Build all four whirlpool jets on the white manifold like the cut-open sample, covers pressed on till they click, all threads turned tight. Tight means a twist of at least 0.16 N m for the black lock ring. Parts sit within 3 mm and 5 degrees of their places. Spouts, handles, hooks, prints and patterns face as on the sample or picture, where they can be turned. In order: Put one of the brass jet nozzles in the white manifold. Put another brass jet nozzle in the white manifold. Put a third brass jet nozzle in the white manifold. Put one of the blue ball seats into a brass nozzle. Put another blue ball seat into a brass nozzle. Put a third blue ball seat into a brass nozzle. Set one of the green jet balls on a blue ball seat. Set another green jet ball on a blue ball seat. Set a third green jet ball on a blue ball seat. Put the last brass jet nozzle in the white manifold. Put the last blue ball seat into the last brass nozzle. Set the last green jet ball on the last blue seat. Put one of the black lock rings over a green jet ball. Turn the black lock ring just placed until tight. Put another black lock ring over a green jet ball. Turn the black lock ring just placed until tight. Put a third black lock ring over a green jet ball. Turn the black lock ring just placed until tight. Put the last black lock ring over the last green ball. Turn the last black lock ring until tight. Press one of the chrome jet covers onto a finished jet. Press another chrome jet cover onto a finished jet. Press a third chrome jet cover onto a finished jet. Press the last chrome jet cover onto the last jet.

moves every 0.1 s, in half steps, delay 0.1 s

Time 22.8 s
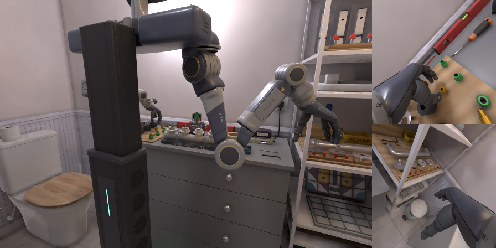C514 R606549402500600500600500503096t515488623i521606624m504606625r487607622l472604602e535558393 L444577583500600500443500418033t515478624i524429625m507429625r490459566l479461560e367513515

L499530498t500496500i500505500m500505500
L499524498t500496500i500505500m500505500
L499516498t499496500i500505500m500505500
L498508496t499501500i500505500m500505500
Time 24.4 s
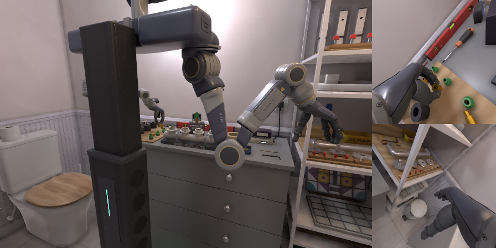C514 R606549402500600500600500503096t515488623i521606624m504606625r487607622l472604602e535558393 L455573573500600500433500426014t515471624i524443625m506441626r490460560l479461554e369511517

L572460430500516500500m500506497r500499497e526486529
L572466430500516500500l500499498e531492531
L574468429500516500500e540494536
L576470428500516500500r500499499l500499499e549496538
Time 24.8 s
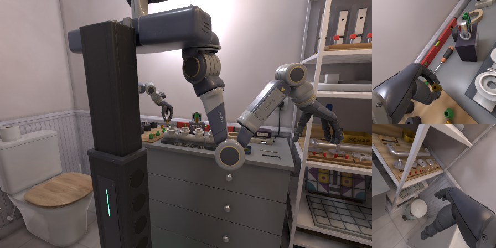C514 R606549402500600500600500503096t515488623i521606624m504606625r487607622l472604602e535559393 L471564558500600500424500435013t515471624i524443625m506441625r490459557l479460552e376509524

L576472428499516498500e556494539
L574476429499516498500
L575478426500516500500r499499499l500499500
L576482425500516500500e579500536
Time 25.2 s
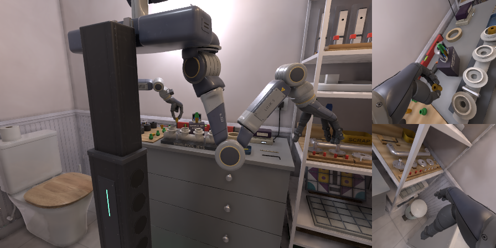C514 R606549402500600500600500503096t515488623i521606624m504606625r487607622l472604602e535559393 L488559542500600500417500445013t515471624i524443625m506441625r490458557l478459551e390509532

L576486428500516500500e586496533
L576490428499516498500e591498525
L575494426499514498500e595500519
L568502432500516500500
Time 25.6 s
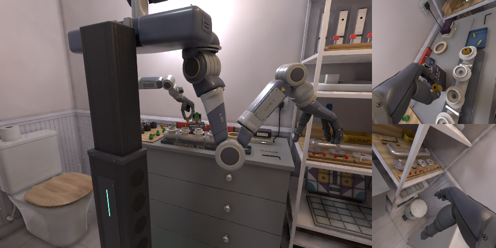C514 R606549402500600500600500503096t515488623i521606624m504606625r487607622l472604602e535559393 L504556528500600500411500454013t515471624i524443625m506441625r490457556l478458551e404508538

L558514442500516500500
L536520461499512498500
L515520481499510498500
L504512494t499490498i499504499
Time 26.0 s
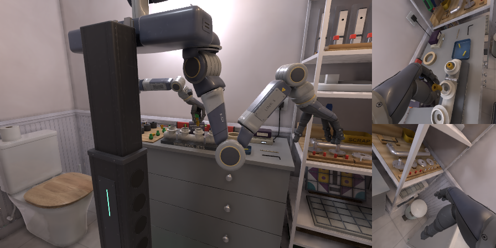C514 R607549402499600500600501503096t515488623i521606624m504606625r487607622l472604602e535559393 L517560515500600500406500465013t515471624i524443625m506441625r490457556l478458551e420511539

Lt499492498i499503499m500505498
hold
Li500503499
hold
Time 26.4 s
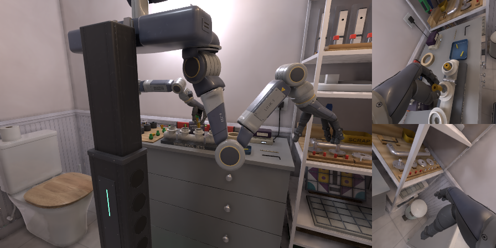C514 R606549402500600500600500503096t515488623i521606624m504606625r487607622l472604602e535559393 L518561515500600500406500466014t514471624i523443625m506441625r490457556l478458551e420511539

hold
L496498500
L494498501
hold
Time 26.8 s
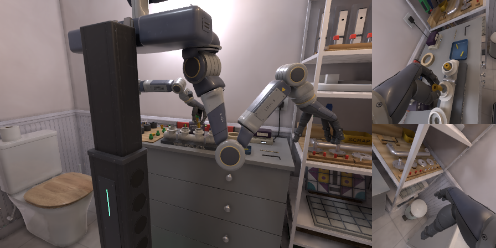C514 R606549402499600500600501503096t515488623i521606624m504606625r487607622l472604602e535558393 L518561515500600500406500466014t514471624i524444625m506441625r490457556l478458551e420511539

hold
hold
L498508496
L500518496500502500500
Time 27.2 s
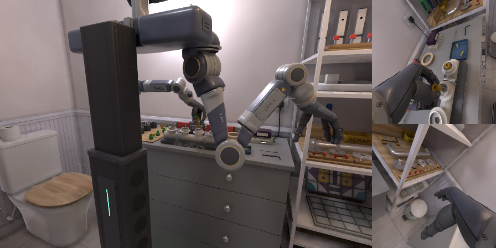C514 R606549402499600500600501503096t515488623i521606624m504606625r487607622l472604602e535558393 L517561515500600500406500466014t514471624i524444625m506441625r490457556l478458551e420511539

L501522497502514499500e497502499
L499520498502524499500e490492503
L497516499500528500500
L497512499500530500500
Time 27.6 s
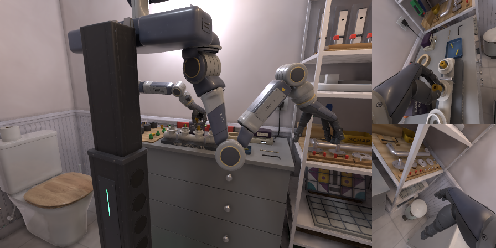C514 R606549402499600500600501503096t515488623i521606624m504606625r487607622l472604602e535559393 L518566515500600500402500481014t514471624i524444625m506441625r490457556l478458551e419511539

L496510497500532500500
L496506497500528500500t501491498i499502499
L497502499500516500500
L497500499
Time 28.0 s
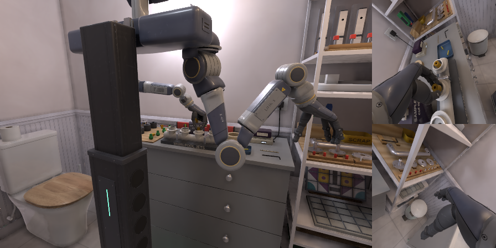C514 R606549402500600500600500503096t515488623i521606624m504606625r487607622l472604602e535559393 L518568514500600500400500500014t514471624i524443625m507441625r490457556l478458551e417510539

hold
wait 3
L496500497
hold
hold
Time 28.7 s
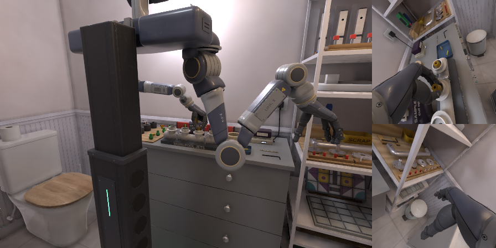C514 R606549402499600500600501503096t515488623i521606624m504606625r487607622l472604602e535559393 L518568514500600500400500501014t514470624i524443625m507440625r490457556l478458551e417510539

Lt501494499i500502500m500505498
L496502497t500498500i500501500m500502500
Lt500501500i500499500m500499500
Lt500502500i500497500m500498500
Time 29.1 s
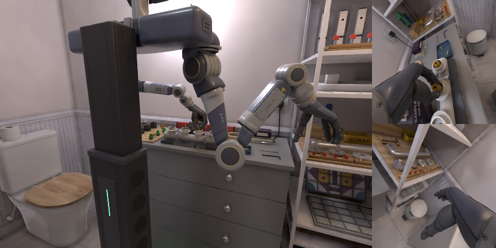C514 R606549402499600500600501503096t515488623i521606624m504606625r487607622l472604602e535559393 L518568514500600500400500500014t514471625i524443625m507440626r490457556l478458551e417510539

Lt500504500i500496500m500497500
L496500497t500506500i500494500m500496500
L496488500500496500500t501512500i501485500m500488499r500501502l501502503
L489474505500490500500t502513500i500486500m500487499r500502506l500501503
